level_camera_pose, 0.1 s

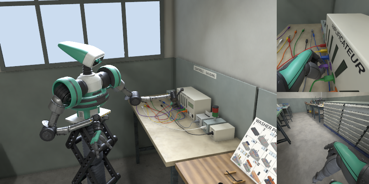R -242 759 1231, 50 80 -32, -55 1 -84, 72, tips 15 -12 123, 15 106 124, 6 43 74, -10 40 66, -22 39 60. L 347 791 1982, 56 82 15, 40 -10 -91, 0, tips 12 -43 121, 15 -64 126, 7 -45 63, -10 -43 56, -22 -42 51. Base. Camera 850, -1 30 95, 100 5 0
R439690558550580468445501416072t500500500i500500500m500500500r500500500l500500500 L587698746556582515540490409000t500500500i500500500m500500500r500500500l500500500 B500500500

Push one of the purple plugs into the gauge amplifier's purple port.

R440690558550580468445501416071 L587698746556582515539490409000t500499500i500499500
